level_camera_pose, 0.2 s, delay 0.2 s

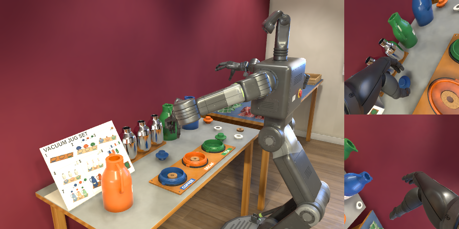R 349 414 2034, -46 68 56, -80 -60 6, 96, tips 15 -12 123, 21 106 124, 4 106 125, -13 107 122, -28 104 102. L 4 646 1535, 0 100 0, 41 0 -91, 56, tips 15 -11 124, 24 -82 125, 6 -82 126, -10 -40 66, -22 -39 59. Base. Camera 811, -1 33 94, 100 2 0
R587604758454568556420440506096t500500500i500500500m500500500r500500500l500500500 L501662634500600500541500409056t500500500i500500500m500500500r500500500l500500500 B500500500

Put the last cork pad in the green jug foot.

R602610754472590535416460536096 L501661634500600500541500409056l500500499
